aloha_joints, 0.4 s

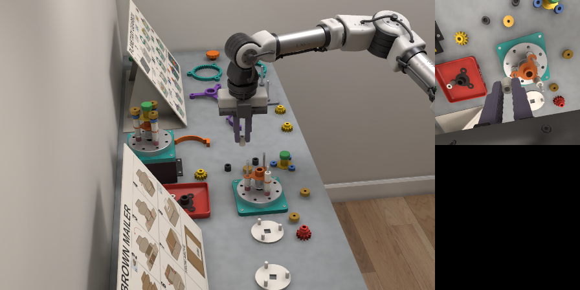R joints 76 109 -88 92 -71 91 110, 713 -254 972, 1 -1 -100, -100 7 -1, 14. Torso joints 579. Base. Camera 900 930 1740, -9 -83 -55, -99 12 -3
[1.326, 1.901, -1.541, 1.603, -1.247, 1.584, 1.927, 0.12, 0.579, 0.000, 0.000, 0.000]

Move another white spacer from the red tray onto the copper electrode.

[1.474, 1.898, -1.519, 1.792, -1.241, 1.548, 1.964, 0.00, 0.579, 0.000, 0.000, 0.000]
